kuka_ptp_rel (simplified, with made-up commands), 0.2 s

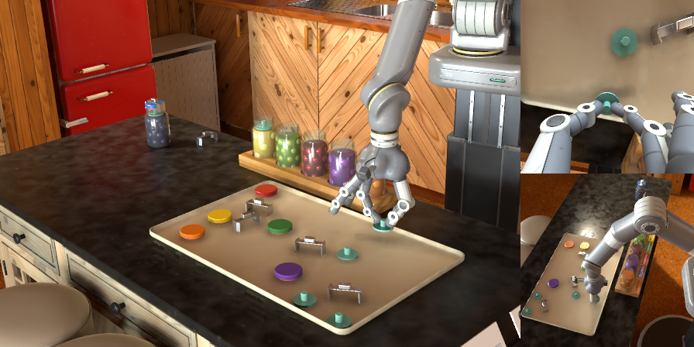R joints -8 46 -11 109 10 31 69, 572 -10 60, 0 0 -100, -4 -100 0, 11, tips 0 -19 175, 30 111 167, 0 15 177, -30 111 167. Torso joints 922. Base. Camera 1980 683 816, -75 -55 -38, -57 82 -5

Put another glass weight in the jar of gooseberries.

PTP_REL {A1 -0.17, A2 -4.62, A3 -1.31, A4 1.82, A5 -1.90, A6 3.24, A7 -1.43}
GRIP(0.0)
